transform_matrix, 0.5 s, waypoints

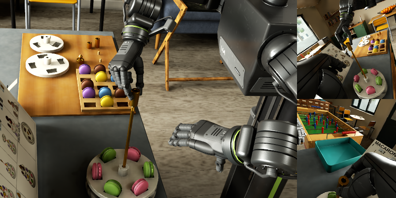R 437 187 302, -27 35 -90, 79 61 0, 7, tips 13 25 105, 13 52 106, 5 37 56, -8 35 49, -18 34 45. L 336 376 298, -3 -36 -93, -66 71 -25, 81, tips 13 10 103, 18 -89 104, 3 -90 105, -11 -90 102, -24 -88 86. Base. Camera 616 906 804, -24 -79 -57, -97 19 14
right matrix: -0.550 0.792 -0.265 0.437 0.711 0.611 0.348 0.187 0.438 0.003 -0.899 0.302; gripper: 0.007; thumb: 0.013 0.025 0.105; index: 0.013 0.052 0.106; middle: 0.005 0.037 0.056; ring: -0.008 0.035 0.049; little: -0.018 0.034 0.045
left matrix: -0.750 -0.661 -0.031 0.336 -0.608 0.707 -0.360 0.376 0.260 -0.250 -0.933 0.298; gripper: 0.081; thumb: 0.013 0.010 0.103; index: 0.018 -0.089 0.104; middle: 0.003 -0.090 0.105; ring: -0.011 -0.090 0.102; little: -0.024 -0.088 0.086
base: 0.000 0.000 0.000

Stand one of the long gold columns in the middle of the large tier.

right matrix: -0.547 0.792 -0.271 0.436 0.711 0.610 0.350 0.187 0.442 -0.001 -0.897 0.287; gripper: 0.000; thumb: 0.014 0.032 0.103; index: 0.014 0.045 0.104
left matrix: -0.750 -0.661 -0.032 0.336 -0.609 0.708 -0.359 0.376 0.259 -0.250 -0.933 0.298
